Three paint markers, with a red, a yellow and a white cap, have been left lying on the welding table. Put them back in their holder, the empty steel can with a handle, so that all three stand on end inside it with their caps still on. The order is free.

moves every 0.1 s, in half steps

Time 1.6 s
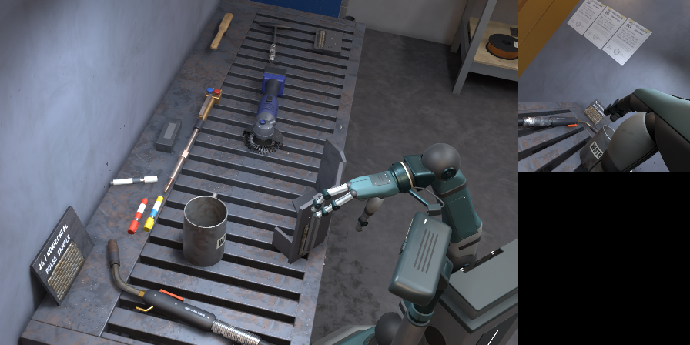C542 R565722457454588487414452484096t515488623i521606624m504606625e650771480

hold
R500498500
R500494500e500494500
R500486500e502486499
R500478500e503478501
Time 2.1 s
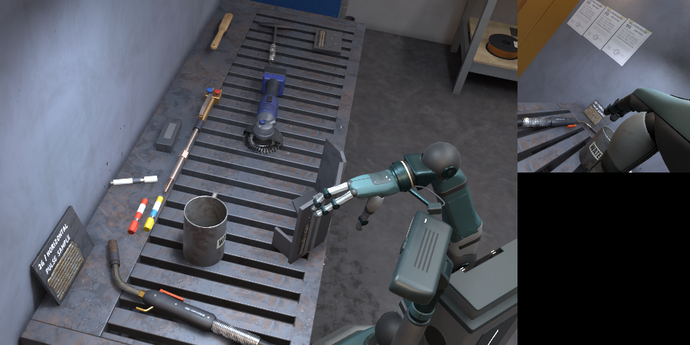C542 R565721457454588487414452484096t515488623i521606624m504606625e650770480

R500472500e503472501
R500466500e502466499
R500460500e502460499
R500454500e497456499
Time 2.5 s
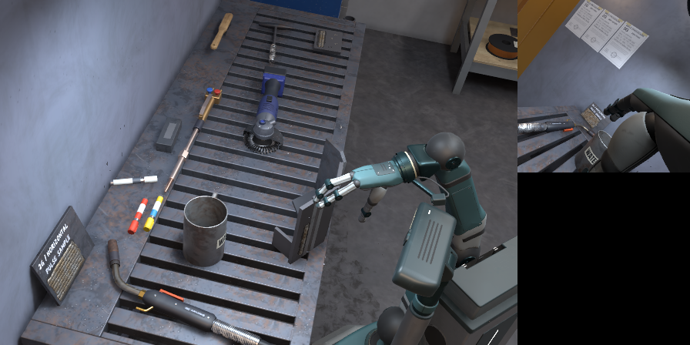C542 R565714457454588487414452484096t515488623i521606624m504606625e649763480

R500448500e489454498
R500444500e483452496
R500448500e490454497
R500454500e500454500
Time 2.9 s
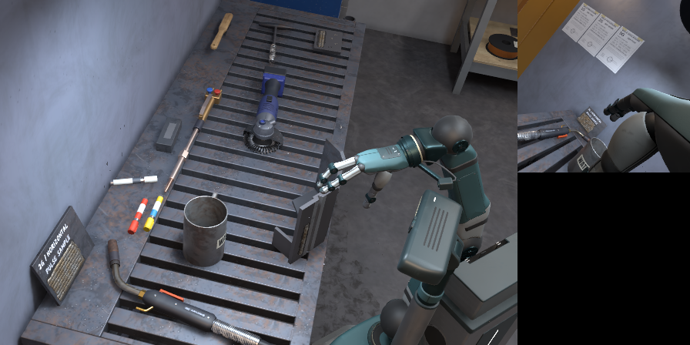C542 R565703457454588487414452484096t515488623i521606624m504606625e647753480

R500456500e500456500
R500458500e503458501
R500458500e502458499
R500456500e500456500
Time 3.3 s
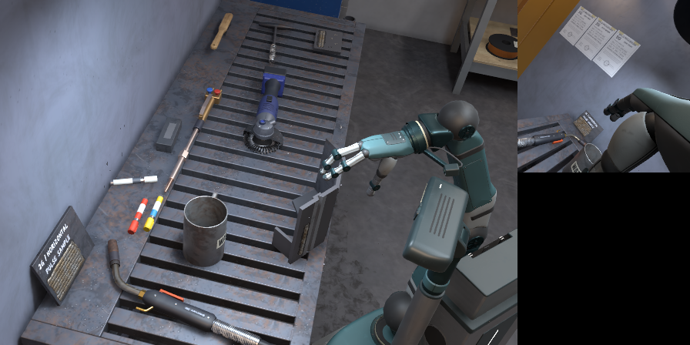C542 R565694457454588487414452484096t515488623i521606624m504606625e647744480

R500456500e502456499
R500456500e500456500
R501456502e502456499
R500454500e498456501
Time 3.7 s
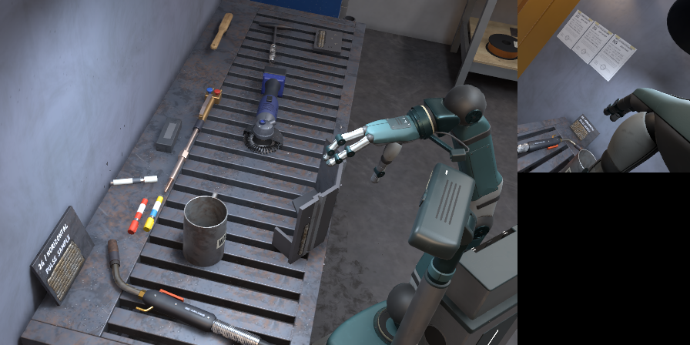C542 R565685457454588487414452484096t515488623i521606624m504606625e647735480

R500456500e500456500
R500458500e500458500
R500458500e502458499
R500456500e503456501
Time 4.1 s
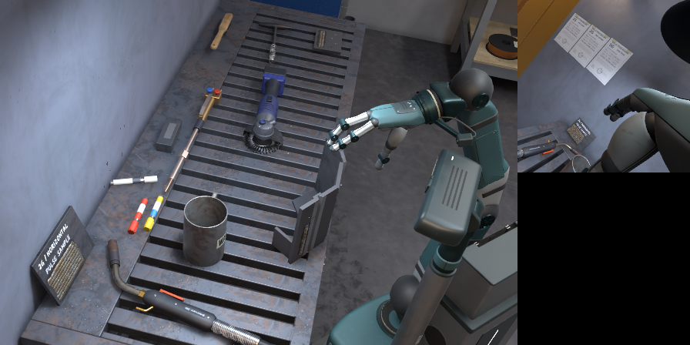C542 R565676457454588487414452484096t515488623i521606624m504606625e647727480

R500454500e500456500
R500454500e500456500
R500456500e503456501
R500456500e500456500
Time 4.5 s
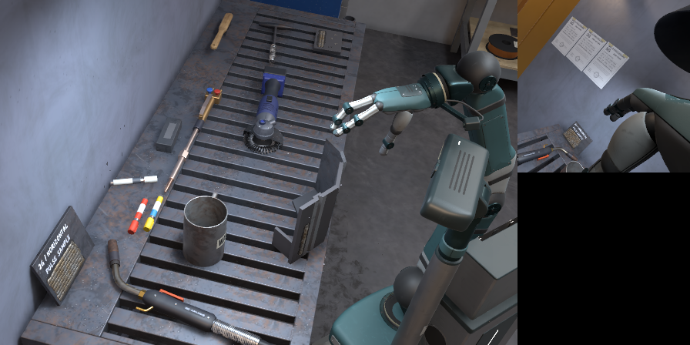C542 R565667457454588487414452484096t515488623i521606624m504606625e647717480

R502456499e500456500
R500458500e502456499
R500456500e500456500
R501456502e500456500
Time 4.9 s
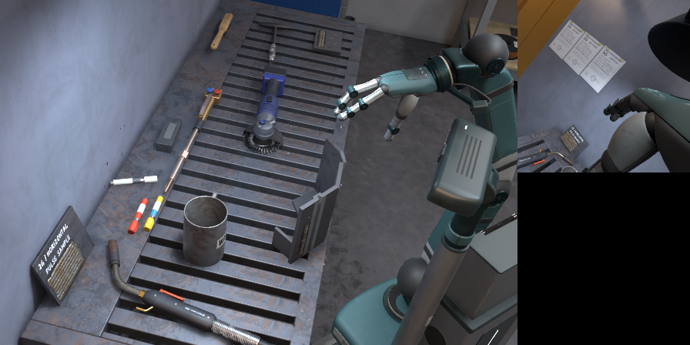C542 R565658457454588487414452484096t515488623i521606624m504606625e647708480

R500458500e503456501
R500456500e503456501
R500454500e500456500
R500456500e500456500
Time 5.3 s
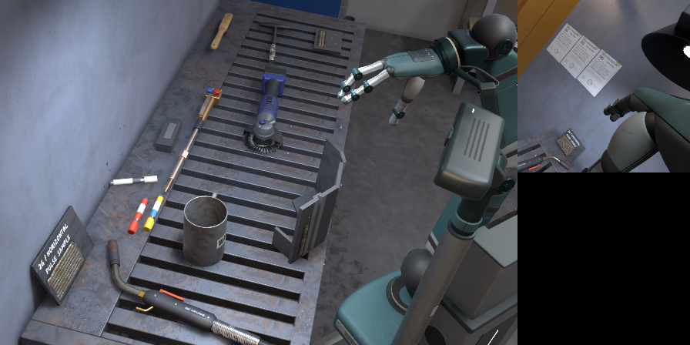C542 R565649457454588487414452484096t515488623i521606624m504606625e647699480

R500456500e502456499
R500454500e500456500
R500454500e500454500
R500456500e502456499
